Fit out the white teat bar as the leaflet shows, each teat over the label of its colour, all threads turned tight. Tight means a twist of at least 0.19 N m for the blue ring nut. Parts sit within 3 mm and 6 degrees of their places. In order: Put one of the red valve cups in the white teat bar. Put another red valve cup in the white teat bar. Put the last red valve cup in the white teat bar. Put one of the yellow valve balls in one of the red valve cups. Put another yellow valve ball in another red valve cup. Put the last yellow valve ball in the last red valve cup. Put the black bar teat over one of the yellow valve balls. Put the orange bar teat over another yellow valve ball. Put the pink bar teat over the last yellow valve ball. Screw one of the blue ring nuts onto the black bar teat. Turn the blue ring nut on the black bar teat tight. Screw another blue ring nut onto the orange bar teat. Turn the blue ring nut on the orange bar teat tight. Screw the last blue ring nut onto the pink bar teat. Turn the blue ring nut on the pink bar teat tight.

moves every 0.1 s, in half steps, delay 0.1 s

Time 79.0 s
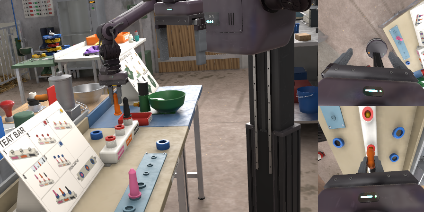C517 R444620661500600500402500519019e502517694 L507549479500600500437500577110e582469476

R505498496
hold
R503498499
hold
R502500501
R502518501
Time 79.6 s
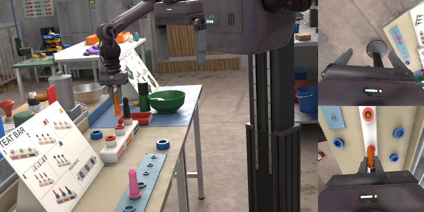C517 R444620661500600500402500519019e502517694 L507549479500600500437500577110e582469476

R502536501
R502548501
R502550501
R502538501
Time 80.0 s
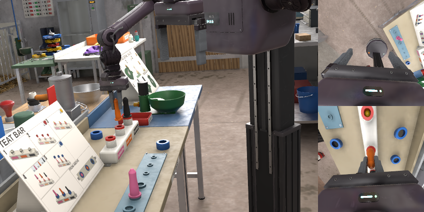C517 R444627661500600500402500519019e498518693 L507549479500600500437500577110e582469476

R503522499
R503508499
hold
hold
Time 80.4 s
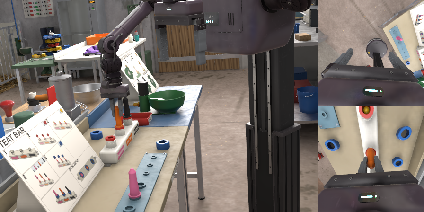C517 R443633661500600500402500519019e495518692 L507549479500600500437500577110e582469476

hold
R503498499500500500525
hold
hold
hold
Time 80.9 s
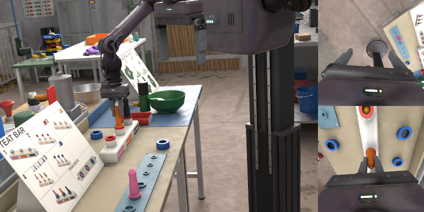C517 R443633661500600500402500519029e495518691 L507549479500600500437500577110e582469476

hold
hold
R503494499
R503478499
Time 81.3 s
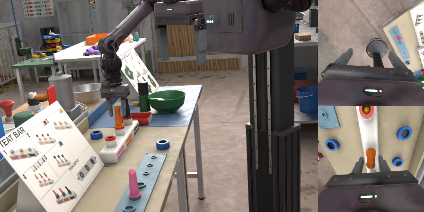C517 R443633661500600500402500519044e495518692 L507549479500600500437500577110e582469476

R503456499e522502507
R502428497e530500510
R505412484e526496507
R514438452e502498501
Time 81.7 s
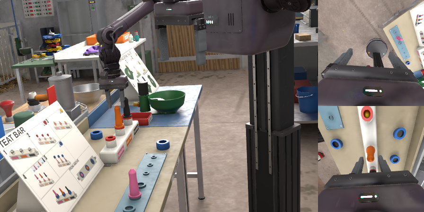C517 R443621660500600500402500519044e500518693 L507549479500600500437500577110e582469476

R518472414e468504491
R520498396e443506482
R519510393e431506477
R521514394e422504469
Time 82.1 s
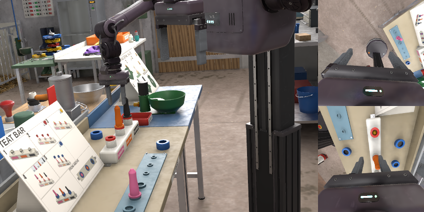C517 R447617639500600500402500519044e492518690 L507549479500600500437500577110e581469476

R522512395e415502459
R524512396e408502443
R523512394
R521512394
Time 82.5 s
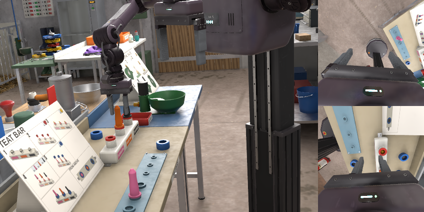C517 R451619619500600500402500519044e477519683 L507549479500600500437500577110e582469476

R522514395
R521514394
R521512394e426504390
R522512395e436504385
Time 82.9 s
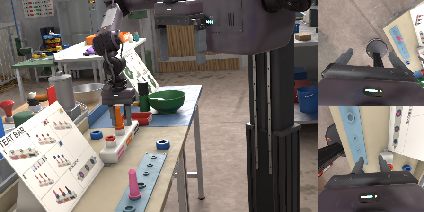C517 R455623592500600500402500519044e454520658 L507549479500600500437500577110e582468476

R521512394e449510384
R522512393e461514384
R523512394e473516383
R522514395500498500500e484518385
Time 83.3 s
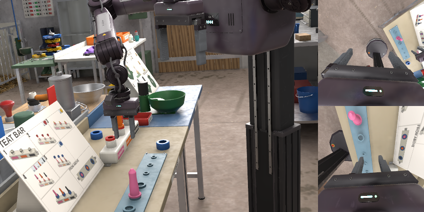C517 R460627569500600500402500519044e445522632 L507549479500600500437500577110e582469476

R520512396e494518387
R520512403e503520400
R518512414e510518411
R513514439e511514435
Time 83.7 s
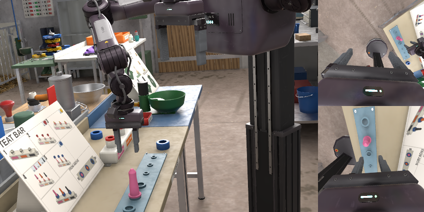C517 R464630547500600500402500519044e446527610 L507549479500600500437500577110e582469476

R508514465
R504512483
R502508494
hold
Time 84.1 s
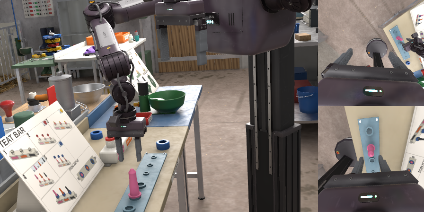C517 R465633541500600500402500518044e447529604 L507549479500600500437500577110e582469476

hold
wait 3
R501500503
R500500504
hold
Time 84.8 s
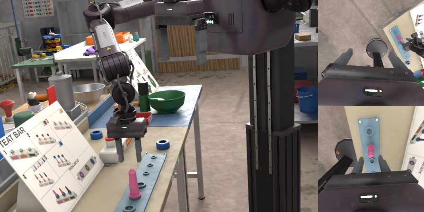C517 R465633541500600500402500518044e447529604 L507549479500600500437500577110e582469476

hold
R502498501
R502502501
R502520501
R503542502
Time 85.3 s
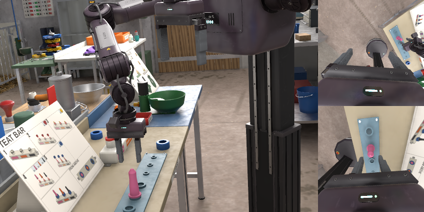C517 R464635541500600500402500519044e447530604 L507549479500600500437500577110e582469476

R502562504
R502572504
R502558504e512528482
R501536503
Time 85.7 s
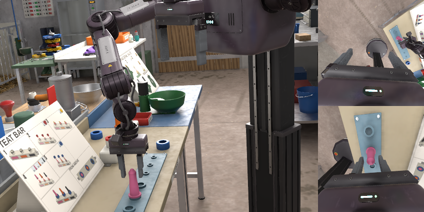C517 R465649542500600500402500518044e450537601 L507549479500600500437500577110e582469476

R502516501
hold
hold
hold
R499498502500500500472
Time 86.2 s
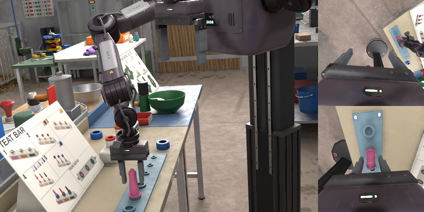C517 R465651542500600500402500518044e450538601 L507549479500600500437500577110e582469476

hold
R502498501
hold
hold
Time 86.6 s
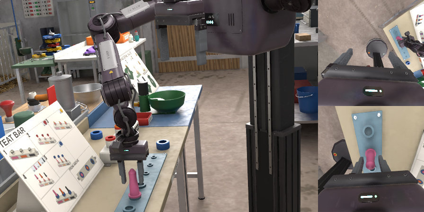C517 R465651542500600500402500518043e450538601 L507549479500600500437500577110e582469476

hold
hold
hold
R501488503
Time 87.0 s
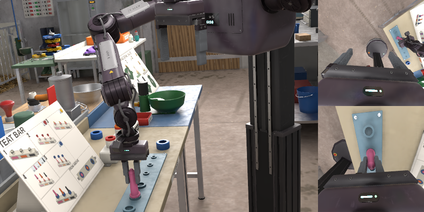C517 R465651541500600500402500518020e450538601 L507549479500600500437500577110e582469476

R501468503
R495450518
R488438545
R479444572
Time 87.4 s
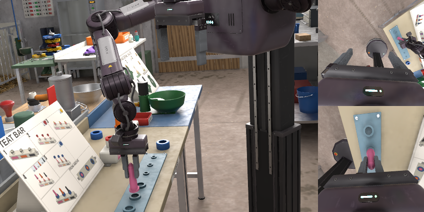C517 R464643544500600500402500518019e447533607 L507549478500600500437500577110e582469476

R475458591e484464587
R473470601e491466594
R472472603e501470598
R471472600e510474599
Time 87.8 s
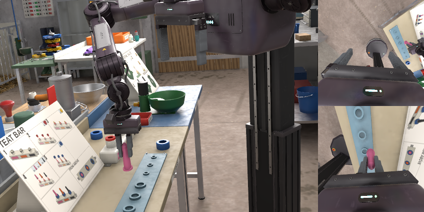C517 R459635561500600500402500518019e445527624 L507549479500600500437500577110e582469476

R471474600e519476600
R472474599
R474472600
R471472600
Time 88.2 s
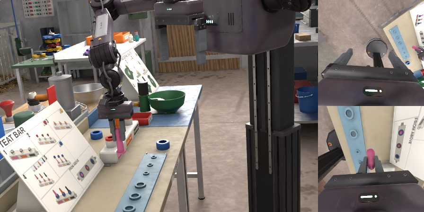C517 R452629583500600500402500518019e449521647 L507549479500600500437500577110e582469476

R471472600
R472472599
R472472599
R473474597
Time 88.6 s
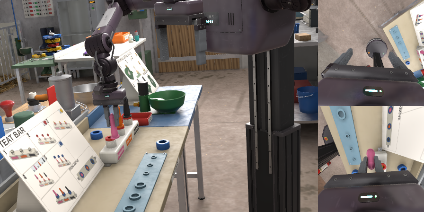C517 R444623609500600500402500518019e466518674 L507549479500600500437500577110e582469476

R476476589
R481482571
R487492549e529506518
R493502529e513508509
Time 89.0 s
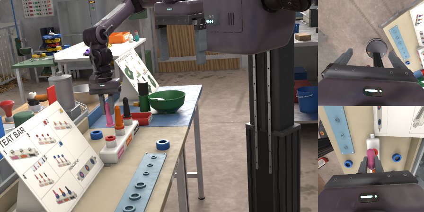C517 R439618626500600500402500518019e477519683 L507549479500600500437500577110e582469476

R496504514
R501504506
hold
hold
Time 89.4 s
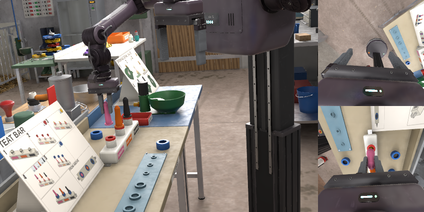C517 R438620629500600500402500518019e478519683 L507549479500600500437500577110e582469476

hold
hold
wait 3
R504498498
hold
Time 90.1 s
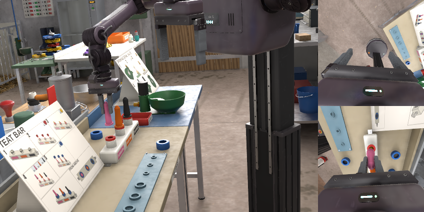C517 R438620629500600500402500518019e478519683 L507549479500600500437500577110e582469476

hold
hold
R501518498
R498538499
R500548500
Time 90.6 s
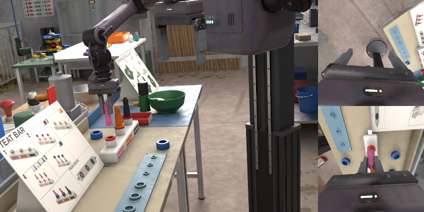C517 R438623629500600500402500518019e476519682 L507549479500600500437500577110e582469476

R500550500
R502538501
R504522500
R504508500
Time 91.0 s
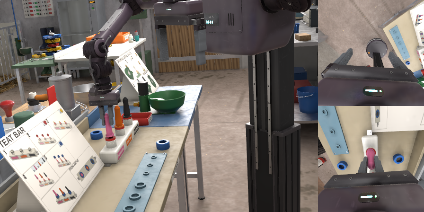C517 R437632629500600500402500518019e472519679 L507549479500600500437500577110e582469476

hold
R503498499
hold
R503498499500500500540
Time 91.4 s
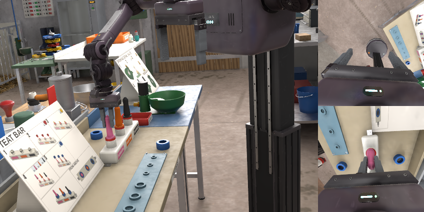C517 R437633629500600500402500518019e472519679 L507549479500600500437500577110e582469476

R503498499500500500540
R503498499500500500540
R503498499500500500540
R502498501500500500540
R502498501500500500532
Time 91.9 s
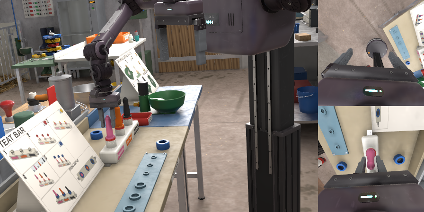C517 R437633629500600500402500518038e471519678 L507549479500600500437500577110e582469476

hold
hold
hold
hold
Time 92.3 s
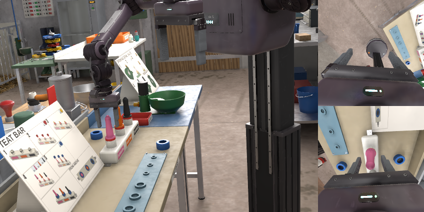C517 R437633629500600500402500518066e471519678 L507549479500600500437500577110e582469476

R503494499
R503478499
R504456500
R507430500500498500500
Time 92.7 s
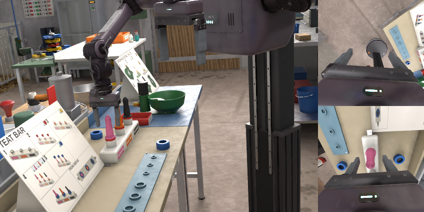C517 R437630629500600500402500518070e474519680 L507549479500600500437500577110e582469476

R517416504500492500500
R549440513500482500500e553508532
R583476523500474500500
R599502528500470500500
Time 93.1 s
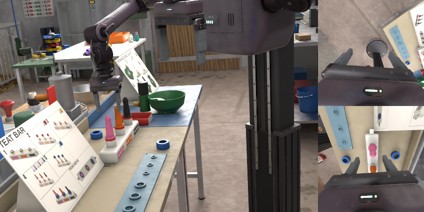C517 R444616631500600500400500509070e487520688 L507549479500600500437500577110e582469476

R599516531500466500500
R596520529500466500500e571492522
R592522526500466500500e571488519
R587532523500464500500e561486513
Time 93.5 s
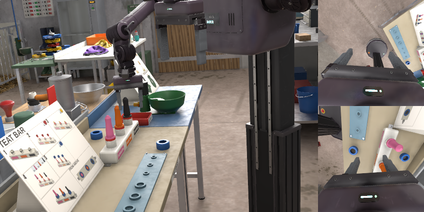C517 R465620637500600500401500484070e504517694 L507549479500600500437500577110e582469476

R583544523500464500500e547484509
R575560520500466500500
R563574517500468500500e466482494
R545580515500472500500e412482481
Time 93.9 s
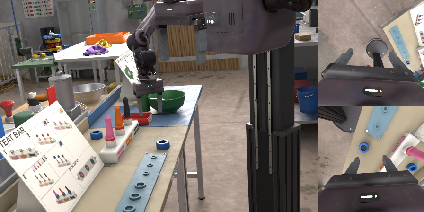C517 R481629642500600500408500461070e510515695 L507549479500600500437500577110e581469476

R527578510500476500500e383498467
R514560504500484500500e401508465
R506540502499492502500e430512469
R504522500e455510478
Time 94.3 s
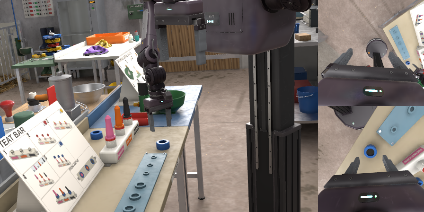C517 R487647644501600501417501444070e485515687 L507549479501600500437500577110e581469476

R506510499e474506485
R504504498
hold
hold
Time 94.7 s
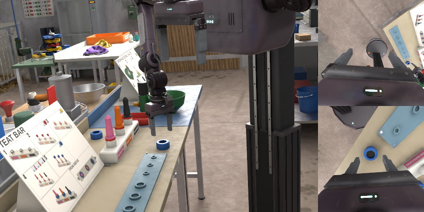C517 R488650644500600500417500444070e482515686 L507549479500600500437500577110e582469476

hold
R502498501
hold
R503506502
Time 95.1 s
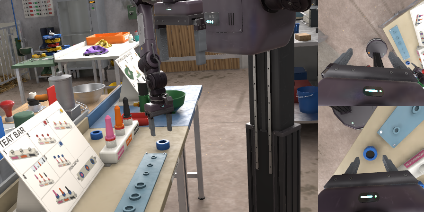C517 R488650644500600500417500444070e482515686 L507549479500600500437500577110e582469476

R503520502
R502532504
R502542501
R502540501
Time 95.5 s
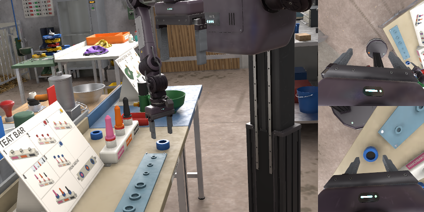C517 R488655645500600500417500444070e473520680 L507549479500600500437500577110e581469476

R503528499
R504516500e486514484
R504506500500500500500e499504497
hold
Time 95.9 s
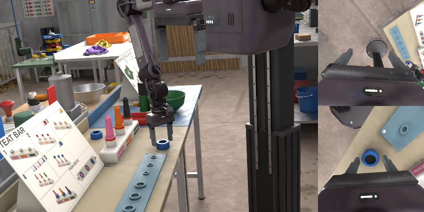C517 R488661645500600500417500444070e469524676 L507549479500600500437500577110e582469476

hold
hold
hold
R501498498500500500474
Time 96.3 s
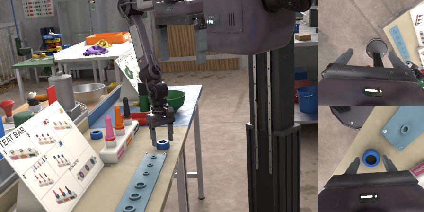C517 R488661645500600500417500444070e469523676 L507549479500600500437500577110e582469476

hold
hold
hold
hold
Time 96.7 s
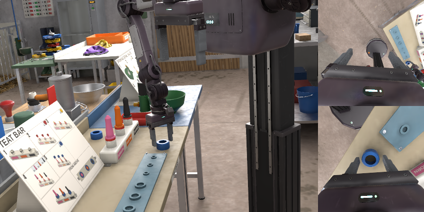C517 R488661644500600500417500444070e469523676 L507549479500600500437500577110e582469476

hold
hold
hold
R503496499
R503478499500496500500
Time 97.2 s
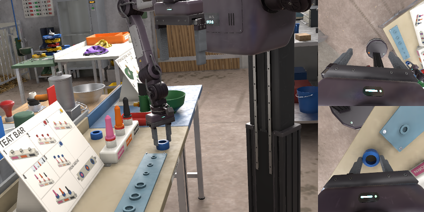C517 R488661644500600500417500444053e469523676 L507549479500600500437500577110e582469476

R502456501500488500500
R497430508500466500500e552440541 Le498500499
R492410516500444500500e567416543
R483402530500428500500
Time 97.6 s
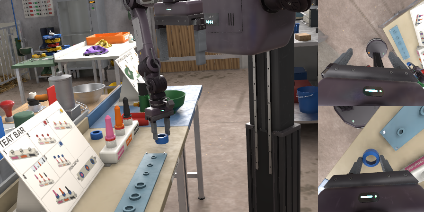C517 R487649645501600500429501430053e481510685 L507549479500600500437500577110e582469476

R472406536499418502500
R460418551500408500500
R453430562500404500500e558430499
R447440571500400500500e545442493
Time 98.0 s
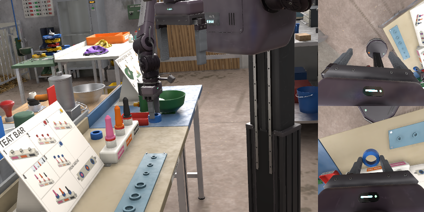C517 R481632653500600500476500403053e494496688 L507549479500600500437500577110e581469476

R444448576500398500500e526452489
R442454579500400500500e510458485
R440456578500402500500e499464483
R441454576500406500500e495470482
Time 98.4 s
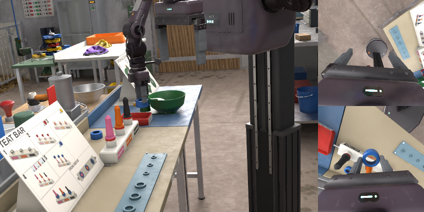C517 R468620670500600500550500413053e501484686 L507549479500600500437500577110e581469476

R442454575500414500500
R446462572499426502500
R452472564499440502500
R467494543502460501500
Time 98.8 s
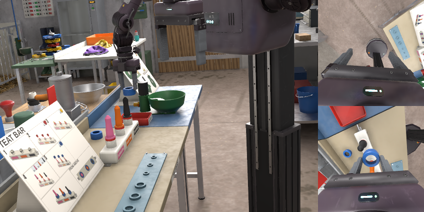C517 R455611686500600500592500461053e498478682 L507549479500600500437500577110e582469476

R486514522502478501500
R496518509
R502512504500498500500
R504504500
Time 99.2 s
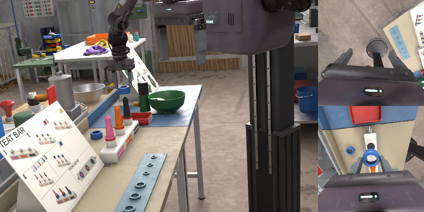C517 R449612693500600500598500481053e493480681 L507549479500600500437500577110e582469476

hold
hold
hold
hold
